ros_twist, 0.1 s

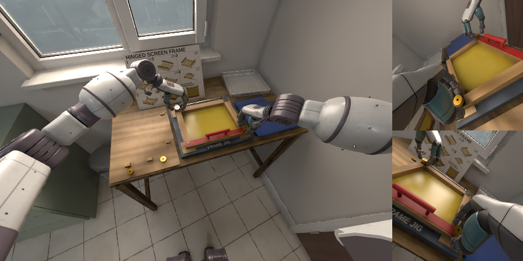R 581 -306 80, -1 -2 -100, 98 18 -1, 33, tips 22 32 153, 34 85 154, 9 85 155. L 768 18 79, 0 0 -100, -16 99 0, 34, tips 21 -31 153, 34 -86 155, 8 -84 154. Base. Head -8 54. Camera 183 -9 642, 59 -8 -80, -13 -99 0

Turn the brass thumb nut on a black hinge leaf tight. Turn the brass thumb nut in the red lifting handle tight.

right_twist: {linear: {x: 0.003, y: -0.005, z: -0.002}, angular: {x: 0.01, y: -0.02, z: 1.14}}
right_gripper: {position: 0.035}
right_thumb: {thumb_x: 0.000, thumb_y: 0.000, thumb_z: 0.000}
right_index: {index_x: 0.000, index_y: 0.000, index_z: 0.000}
right_middle: {middle_x: 0.000, middle_y: 0.000, middle_z: 0.000}
left_twist: {linear: {x: 0.000, y: 0.005, z: 0.000}, angular: {x: -0.01, y: 0.00, z: 1.13}}
left_gripper: {position: 0.034}
left_thumb: {thumb_x: 0.000, thumb_y: 0.000, thumb_z: 0.000}
left_index: {index_x: 0.000, index_y: 0.000, index_z: 0.000}
left_middle: {middle_x: 0.000, middle_y: 0.000, middle_z: 0.000}
cmd_vel: {linear: {x: 0.000, y: 0.000}, angular: {z: 0.00}}
head: {pan: 0.00, tilt: 0.00}
